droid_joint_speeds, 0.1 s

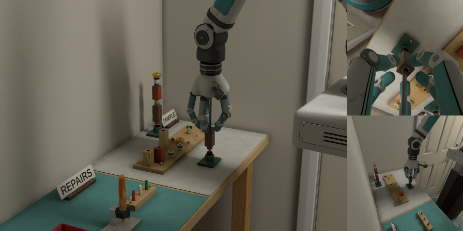R joints 8 30 119 0 32 4, 511 -61 118, 0 0 -100, 98 -19 0, 35, tips 0 -26 146, 24 -8 146, 15 21 147, -15 21 146, -24 -7 146. Torso joints 824. Camera -236 1257 683, 52 -79 -34, -84 -55 0

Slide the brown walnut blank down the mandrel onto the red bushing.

[0.00, 0.00, 0.00, 0.00, 0.00, 0.00, 0.87, 0.000, 0.031, 0.000, -0.041, 0.010, 0.000, -0.021, -0.031, 0.000, 0.021, -0.031, 0.000, 0.040, 0.010, 0.000, 0.000]
